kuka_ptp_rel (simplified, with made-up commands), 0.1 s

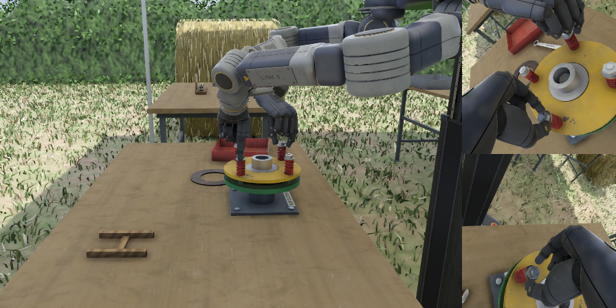R joints 30 84 -100 86 122 -76 -88, 382 -54 153, -1 0 -100, -73 68 0, 15, tips 15 26 124, 15 68 125, 7 43 74, -10 40 66, -22 39 59. L joints 34 80 -94 76 113 -62 -61, 502 62 153, 0 0 -100, 7 100 0, 4, tips 15 -34 124, 16 -60 125, 7 -45 64, -10 -43 57, -22 -42 52. Torso joints 641. Base. Camera 552 992 424, -3 -96 -28, -100 3 -1

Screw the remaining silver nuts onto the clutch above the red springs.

R: PTP_REL {A1 -4.41, A2 0.43, A3 -0.14, A4 -3.45, A5 -0.41, A6 -6.11, A7 -8.77}
R: GRIP(14.8)
L: PTP_REL {A1 -4.53, A2 0.36, A3 0.84, A4 -6.47, A5 1.77, A6 -8.13, A7 -11.38}
L: GRIP(0.0)
SET_torso({t1 -0.8})
